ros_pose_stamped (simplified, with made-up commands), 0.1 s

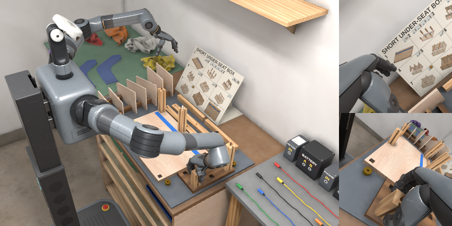R 412 -426 91, 0 0 -100, 0 100 0, 46, tips 17 15 124, 26 79 125, 6 78 124, -13 40 66. L 694 268 288, 0 1 -100, -100 10 0, 96, tips 17 13 122, 29 -106 123, 6 -107 125, -18 -107 121. Base. Camera -204 -1165 1196, 42 66 -62, 84 -54 1
right_pose: {position: {x: 0.4116, y: -0.4263, z: 0.0910}, orientation: {x: -0.001, y: -1.000, z: -0.001, w: 0.001}}
right_gripper: {position: 0.0462}
right_thumb: {thumb_x: 0.0170, thumb_y: 0.0154, thumb_z: 0.1235}
right_index: {index_x: 0.0264, index_y: 0.0786, index_z: 0.1250}
right_middle: {middle_x: 0.0056, middle_y: 0.0776, middle_z: 0.1243}
right_ring: {ring_x: -0.0131, ring_y: 0.0400, ring_z: 0.0663}
left_pose: {position: {x: 0.6944, y: 0.2677, z: 0.2883}, orientation: {x: -0.671, y: 0.741, z: 0.002, w: 0.001}}
left_gripper: {position: 0.0960}
left_thumb: {thumb_x: 0.0169, thumb_y: 0.0127, thumb_z: 0.1219}
left_index: {index_x: 0.0291, index_y: -0.1060, index_z: 0.1235}
left_middle: {middle_x: 0.0056, middle_y: -0.1070, middle_z: 0.1246}
left_ring: {ring_x: -0.0180, ring_y: -0.1070, ring_z: 0.1210}
base: {forward: 0.0000, left: 0.0000, turn_left: 0.000}

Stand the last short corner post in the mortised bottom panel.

right_pose: {position: {x: 0.4113, y: -0.4267, z: 0.0912}, orientation: {x: -0.001, y: -1.000, z: -0.001, w: 0.000}}
right_gripper: {position: 0.0445}
right_thumb: {thumb_x: 0.0170, thumb_y: 0.0180, thumb_z: 0.1235}
right_index: {index_x: 0.0259, index_y: 0.0757, index_z: 0.1245}
right_middle: {middle_x: 0.0056, middle_y: 0.0751, middle_z: 0.1243}
right_ring: {ring_x: -0.0132, ring_y: 0.0401, ring_z: 0.0660}
left_pose: {position: {x: 0.6943, y: 0.2678, z: 0.2887}, orientation: {x: -0.671, y: 0.741, z: 0.002, w: 0.001}}
left_thumb: {thumb_x: 0.0169, thumb_y: 0.0127, thumb_z: 0.1220}
left_middle: {middle_x: 0.0056, middle_y: -0.1069, middle_z: 0.1246}
